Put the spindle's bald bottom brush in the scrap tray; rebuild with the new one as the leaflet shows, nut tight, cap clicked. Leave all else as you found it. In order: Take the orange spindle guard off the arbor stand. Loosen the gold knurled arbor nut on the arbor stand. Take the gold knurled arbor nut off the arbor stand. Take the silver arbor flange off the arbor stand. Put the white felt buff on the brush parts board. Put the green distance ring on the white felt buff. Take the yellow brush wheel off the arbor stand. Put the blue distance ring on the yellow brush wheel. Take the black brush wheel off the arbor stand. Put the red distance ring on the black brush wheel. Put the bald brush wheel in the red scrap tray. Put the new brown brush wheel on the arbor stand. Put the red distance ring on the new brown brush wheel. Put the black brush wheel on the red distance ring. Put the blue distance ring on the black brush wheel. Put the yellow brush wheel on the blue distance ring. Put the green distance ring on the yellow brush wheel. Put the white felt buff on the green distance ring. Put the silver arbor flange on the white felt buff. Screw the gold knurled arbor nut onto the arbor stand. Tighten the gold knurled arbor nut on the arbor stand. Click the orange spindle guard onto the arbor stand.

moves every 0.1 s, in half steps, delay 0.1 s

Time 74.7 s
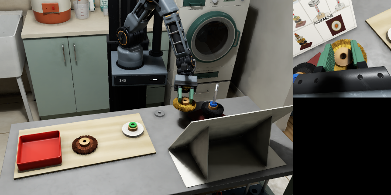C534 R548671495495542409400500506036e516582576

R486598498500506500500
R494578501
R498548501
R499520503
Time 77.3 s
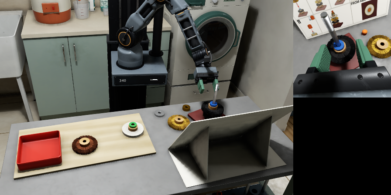C534 R580668512514542410401500485056e526584583

R507542450
R501534473
R499518489
hold
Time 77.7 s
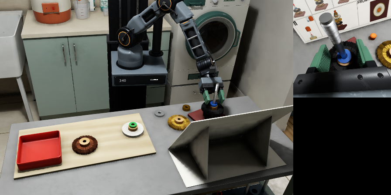C534 R583675504514542411401500485056e530590578

hold
R497500499500500500460
R499500498500500500460
R500500500500500500460
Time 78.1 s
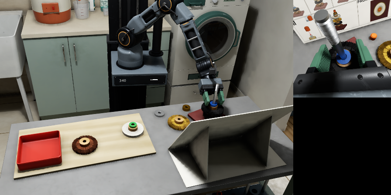C534 R582675503514542410401500485056e530590578

hold
R498500501500500500460
R500500500500500500460
R500500500500500500467
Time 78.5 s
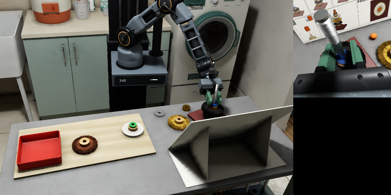C534 R582675503514542410401500485029e530590578

hold
R500496500
R499478498
R500456500
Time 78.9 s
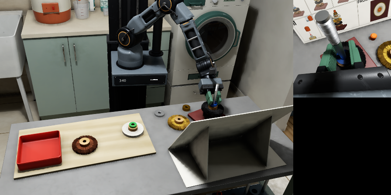C534 R583675503514542410401500485028e530590578

R498434501
R500422500
R499416498
R500416500
